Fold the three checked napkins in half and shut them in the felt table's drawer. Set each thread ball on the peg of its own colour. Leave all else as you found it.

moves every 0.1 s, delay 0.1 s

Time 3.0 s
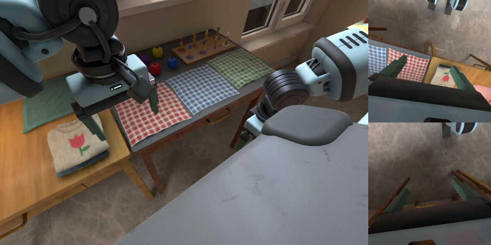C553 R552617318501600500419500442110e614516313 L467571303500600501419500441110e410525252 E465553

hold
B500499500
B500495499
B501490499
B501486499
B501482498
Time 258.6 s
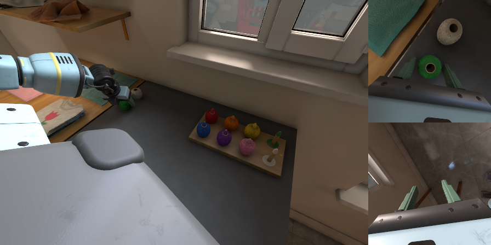C546 R597656193535588533437548439061e595555121 L428625400504590543599500489067e384541322 E546546

hold
L500500500500500500497
hold
L500500500500500500497
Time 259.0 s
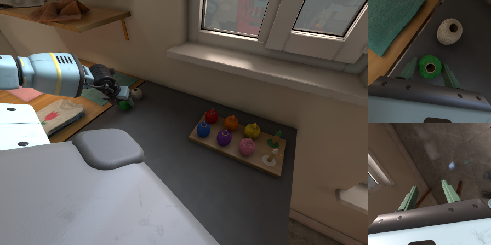C546 R597656193535588533437548439061e595555121 L428625400504590543599500489061e384541322 E546546

hold
L500500500500500500497
hold
L500500500500500500497
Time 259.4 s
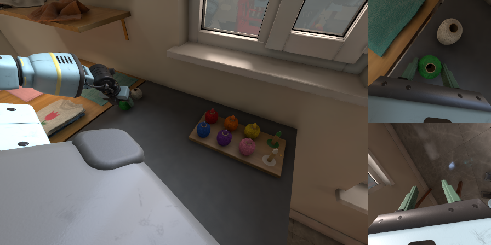C546 R597656193535588533437548439061e595555121 L428625400504590543599500489053e384541322 E546546

hold
L500500500500500500497
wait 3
L500497500
L501494500
L502488499
L503483498
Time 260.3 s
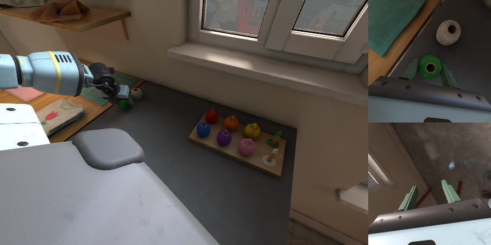C546 R597656193535588533437548439061e595555121 L428622400504590543599500489053e383540321 E546546

L505477497
L508473497
L509472496
L511472495e497501497
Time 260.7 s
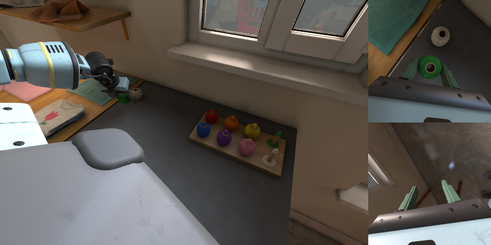C546 R597656193535588533437548439061e595555121 L431611398504590543599501489053e381538319 E546546

L513472495
L514474495
L518481493500502500500
L522488492500504500500
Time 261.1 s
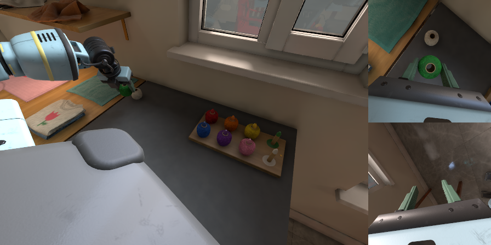C546 R597657193535588533437548439061e595555121 L438600396505590544599500488053e381539319 E546546

L526494491500505500500
L528498490500506500500
L529500490500506500500
L530500490500506500500
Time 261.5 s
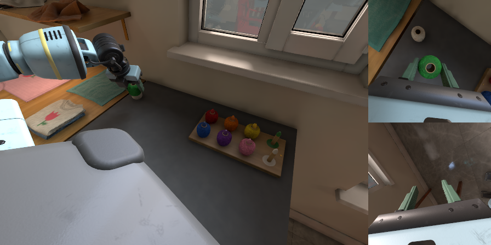C546 R597657193535588533437548439061e595555121 L450599392508590543598500480053e384540322 E546546

L529500490499506500500
L529500490499507499500
L529500490500507499500
L530500489500506500500
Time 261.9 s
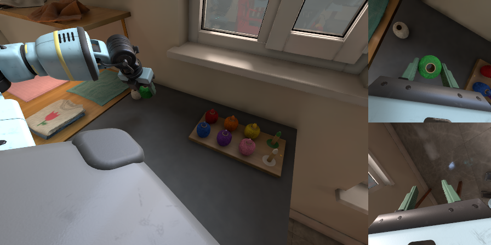C546 R597657193535588533437548439061e595555121 L463599387513590541595500470053e389543327 E546546

L530500489500506500500
L529500490500506500500
L529500490500506500500
L529500490500507500500
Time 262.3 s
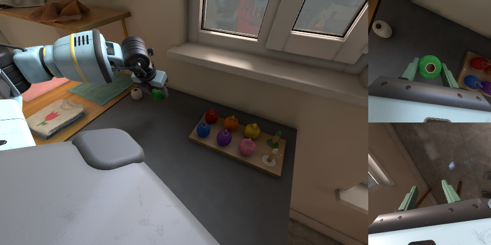C546 R597657193535588533437548439061e595555121 L476599382517590540592500462053e396547332 E546546

L530500490500507500500
L530499489500506500500
L529499489500506500500
L529500490500506500500
